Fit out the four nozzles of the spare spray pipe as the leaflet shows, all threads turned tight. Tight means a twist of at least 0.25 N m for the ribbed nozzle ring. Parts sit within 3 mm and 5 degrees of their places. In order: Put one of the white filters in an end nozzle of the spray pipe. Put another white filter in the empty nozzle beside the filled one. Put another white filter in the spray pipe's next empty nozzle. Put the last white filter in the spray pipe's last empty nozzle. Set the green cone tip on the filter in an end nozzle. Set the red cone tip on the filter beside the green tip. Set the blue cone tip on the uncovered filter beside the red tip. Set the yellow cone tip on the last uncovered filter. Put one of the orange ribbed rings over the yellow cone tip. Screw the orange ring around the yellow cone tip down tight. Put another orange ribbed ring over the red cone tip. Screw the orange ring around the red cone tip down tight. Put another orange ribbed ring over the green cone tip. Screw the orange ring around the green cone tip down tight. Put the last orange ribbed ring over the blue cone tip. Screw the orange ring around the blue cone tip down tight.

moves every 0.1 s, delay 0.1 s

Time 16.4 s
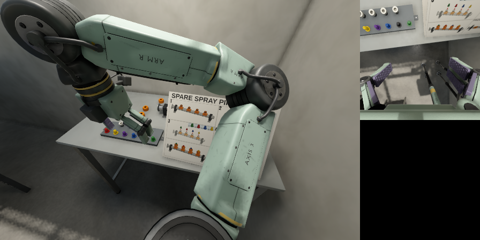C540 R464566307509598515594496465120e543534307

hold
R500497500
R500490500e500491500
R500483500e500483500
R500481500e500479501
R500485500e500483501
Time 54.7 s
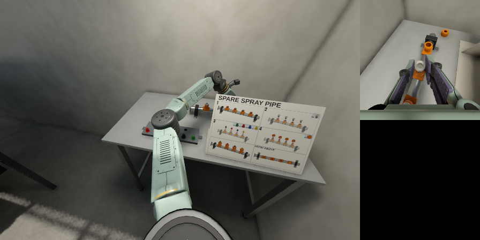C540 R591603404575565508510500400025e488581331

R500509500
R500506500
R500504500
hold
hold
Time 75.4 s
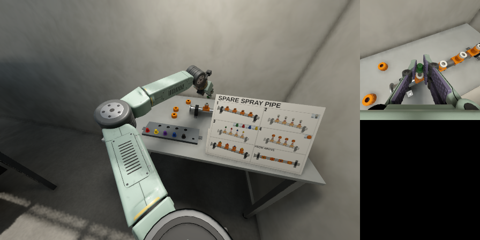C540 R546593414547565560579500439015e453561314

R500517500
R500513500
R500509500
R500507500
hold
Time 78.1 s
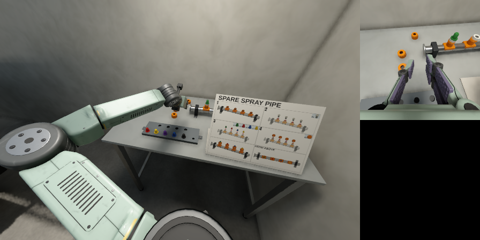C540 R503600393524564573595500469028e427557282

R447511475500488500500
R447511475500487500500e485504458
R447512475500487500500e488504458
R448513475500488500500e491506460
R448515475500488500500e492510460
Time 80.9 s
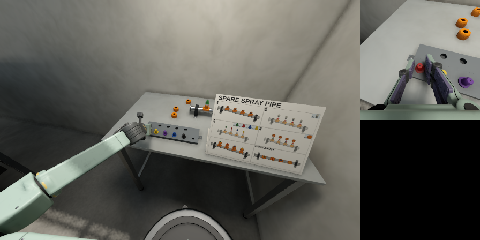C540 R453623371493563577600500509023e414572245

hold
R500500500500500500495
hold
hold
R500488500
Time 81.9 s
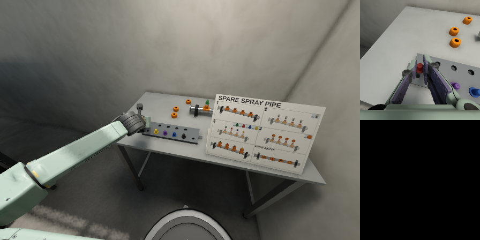C540 R455611374498563577600500503015e415564247

R539471528500514500500e509481532
R544475528500514500500e510487536
R548480526500514499500e510495537
R549483525501514499500e511498537
R550486523501514500500
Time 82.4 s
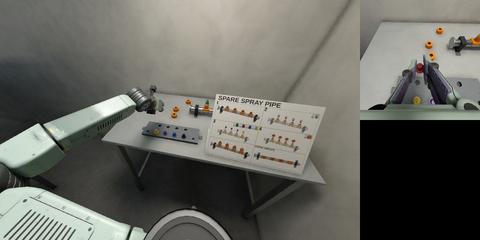C540 R476597389517564575598500478015e420555264

R551487522501515500500
R552490520500515500500
R553491520500514500500
R554493518500514500500
R554494517500514500500
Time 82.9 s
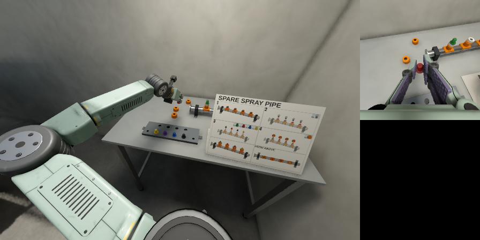C540 R505591401537564567588500452015e430557288

R555495516501514499500
R555495514501514500500
R555497512500514500500
R556497511500514500500
R556498510500514499500
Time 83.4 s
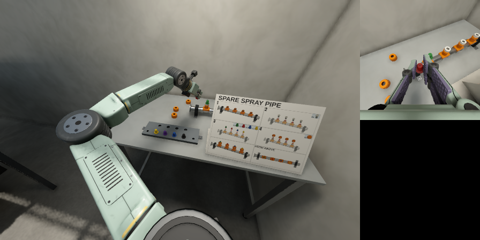C540 R531588407552564557574500433015e441561304

R557498508501514500500
R557499504501514500500
R556499501501513500500
R547499499500512499500
R538499497500509499500
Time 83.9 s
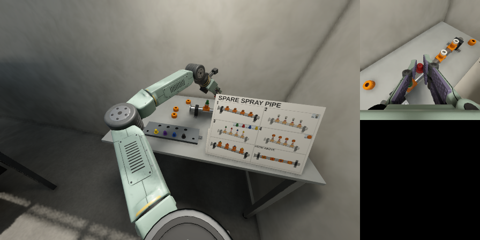C540 R559588410564564543555500417015e460566319

R521500498500505500500
hold
hold
hold
hold
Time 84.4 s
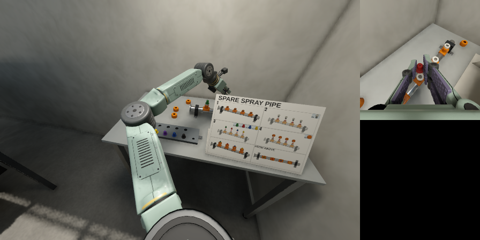C540 R570588410568564537548500412015e467568323

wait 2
R497513497
R494526496
R495529497
R498522499
R500517499
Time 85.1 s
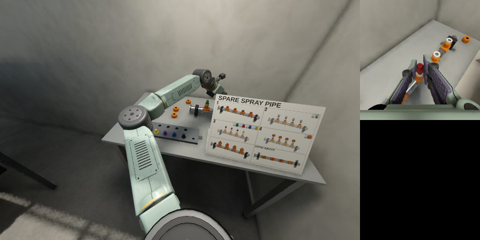C540 R568595409568563537548500412015e464571322

R500513500
R500510500
R500507500
hold
hold
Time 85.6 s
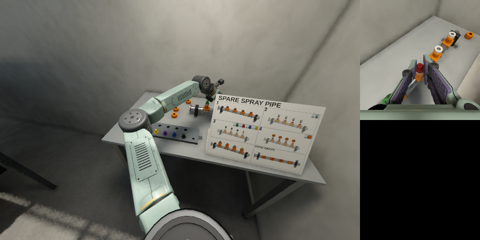C540 R568602408568564537548500412015e463575323

hold
R500500500500500500513
hold
hold
hold
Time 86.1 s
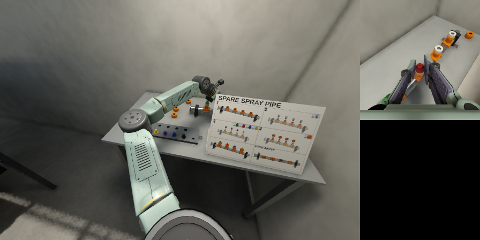C540 R568602408568564537548500412022e463575323

hold
hold
R499494500
R499484501
R490477502500498500500
R474478504500494500503
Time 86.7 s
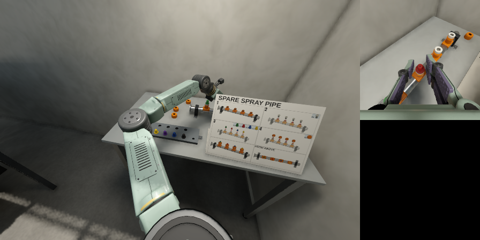C540 R568600409568564537548500412028e463574322

R458485501500490500503
R450492494500489500500
R447498485500488500500
R446502480500488500500
R449505477499488500500
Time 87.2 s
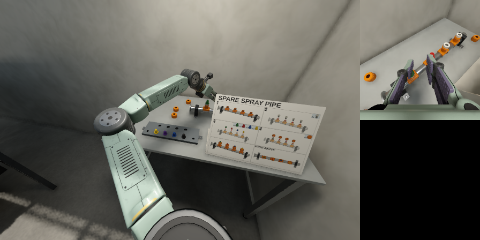C540 R548593407561564548562500421031e449567312

R450507474499488500500
R453509472499488500500
R454511470500488501500
R455514468499488501500
R457515466499488500500
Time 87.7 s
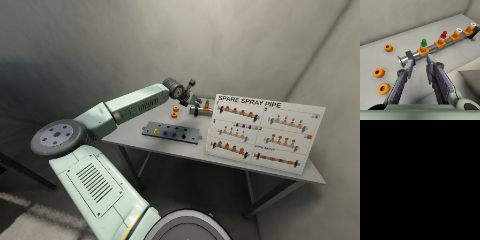C540 R522596393549564560577500437031e430561291

R459516464499488500500
R461516463500488500500
R464519461499488500500
R467521459499488500500
R473520462499490501500
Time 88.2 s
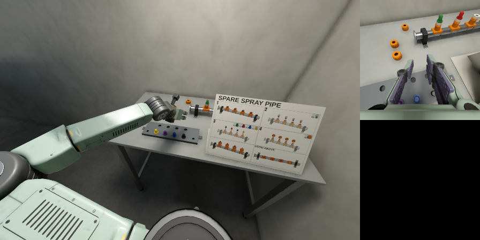C540 R501605374535564569589500455031e419560266

R480518468499491501500
R489513478499494500500
R496507490500497500500
hold
R500500500
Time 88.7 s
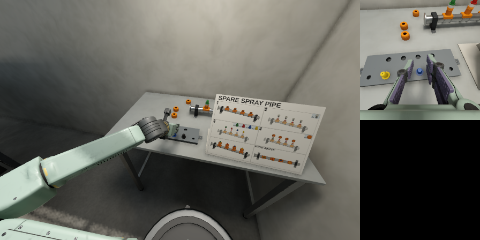C540 R492612360525564573594500467031e415564250

hold
hold
hold
hold
R501512502
R501524503e498513507
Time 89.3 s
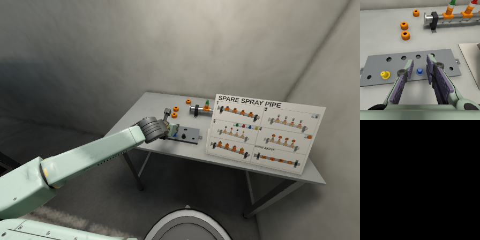C540 R492612360525564572594500467031e415564250

R501526503e498516507
R500520501e498513503
R500513500e498512501
R500509500e499507501
R500504500e500503501
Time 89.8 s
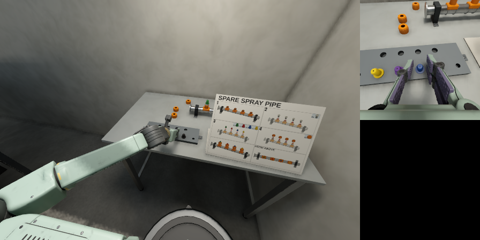C540 R493622361525564572594500467031e414571253

Re500501500
hold
R500500500500500500481
hold
hold
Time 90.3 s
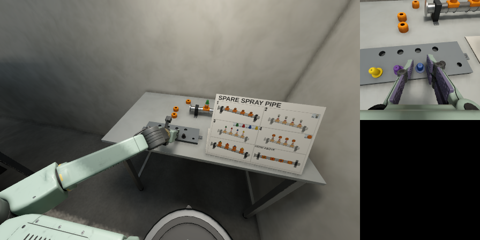C540 R493623361525564572594500467030e414572253

hold
hold
hold
hold
R500500500500500500495
hold
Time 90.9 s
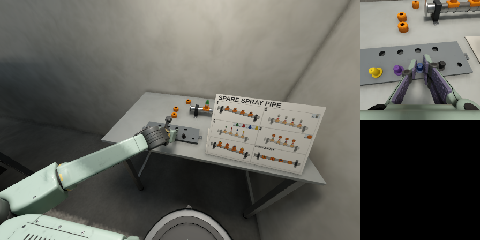C540 R493623361525564572594500467015e414572253

hold
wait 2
R500489500
R500477502499501500500
R500469513499505500500
R501469527500509500500
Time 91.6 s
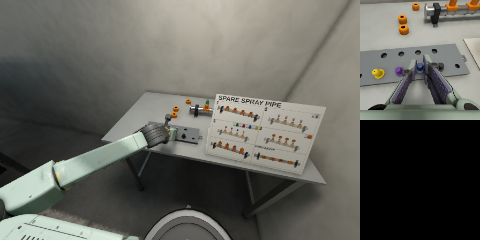C540 R493619361525565572594500467015e415568253

R506468539500512500500
R513467543501513500500
R521470542501514500500
R527474541501514500500
R533478539500514500500
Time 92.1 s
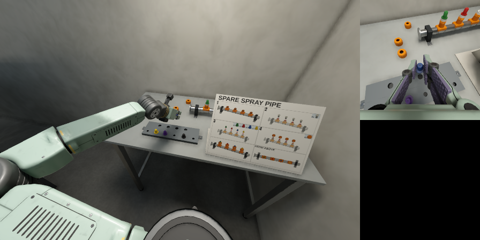C540 R497603380539565565586500448015e420558267

R538480537500514500500
R541484534501513500500
R544486531501513500500
R547489529501514500500
R549490526501514500500
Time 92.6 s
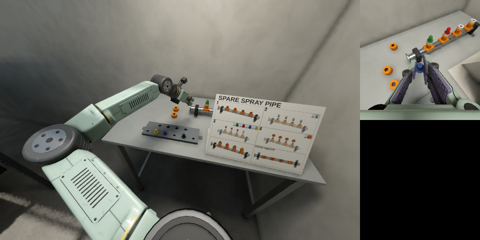C540 R517593398554565553570500429015e431564293

R551492523500514499500
R552493519500513500500
R555494516501513500500
R556495513501513500500
R555496509501513500500
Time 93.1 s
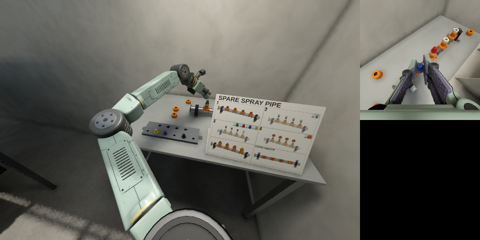C540 R544589409566565538550500413015e451568314

R556497505500514500500
R556498500500514500500
R557499496500514499500
R555500491501513500500
R553499487501513500500
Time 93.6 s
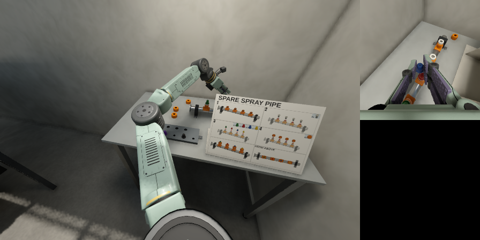C540 R573588411573565520527500404015e476570327

R544499485500511500500
R534499485500509500500
R519500490
R507500496500502499500
hold
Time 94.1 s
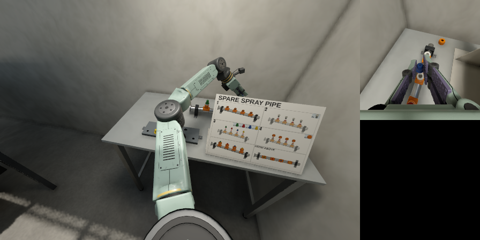C540 R593588404576565507509500400015e493570331

hold
hold
hold
hold
R495513499
R492525499
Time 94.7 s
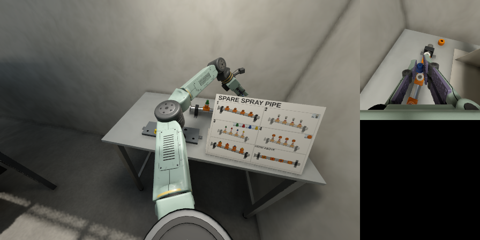C540 R593588404576564507509500400015e492571331

R493528499500500500500
R497523499
R500517499
R500513500
R500509501
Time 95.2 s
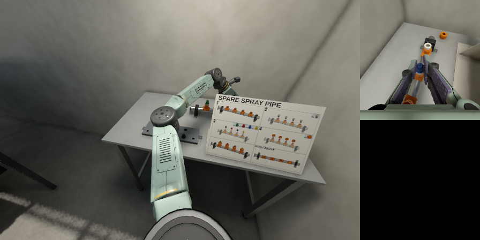C540 R591600404576564507509500400015e488577331

R500507500
R500504500
hold
hold
hold
R500500500500500500513
